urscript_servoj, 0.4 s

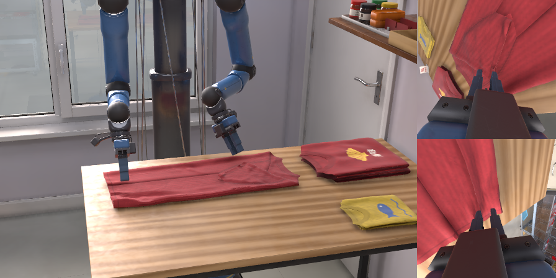R joints -2 -10 111 3 -71 -92, 487 -194 72, 51 6 -86, 86 5 51, 20. L joints -33 -33 126 -35 -83 -13, 308 219 74, 44 39 -81, -58 -56 -59, 20. Torso joints 756. Base. Camera 2230 -127 944, -91 11 -39, 12 99 1
servoj([-0.0301, -0.1714, 1.9443, 0.0468, -1.2357, -1.6108]) # right
rq_move(201) # right
servoj([-0.5678, -0.5712, 2.1967, -0.6036, -1.4513, -0.2259]) # left
rq_move(200) # left
set_torso([0.756])
set_base([0.000, 0.000, 0.0000])

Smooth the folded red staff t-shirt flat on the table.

servoj([-0.1796, -0.1006, 1.9136, -0.0753, -1.3529, -1.2476]) # right
rq_move(209) # right
servoj([-0.4125, -0.4323, 2.1693, -0.4919, -1.5363, -0.2911]) # left
rq_move(208) # left
set_base([0.000, 0.000, 0.0001])
